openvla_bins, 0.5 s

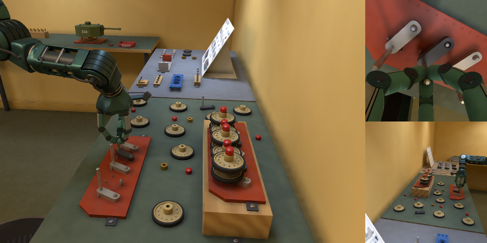R -187 49 827, -2 89 45, -15 45 -88, 3, tips 0 -9 151, 8 5 152, -9 5 152. Base. Camera 500, 2 -89 -46

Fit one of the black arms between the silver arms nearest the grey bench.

126 134 133 128 128 128 0 128 128 128 128 129 127 128 128 128 128 128 128
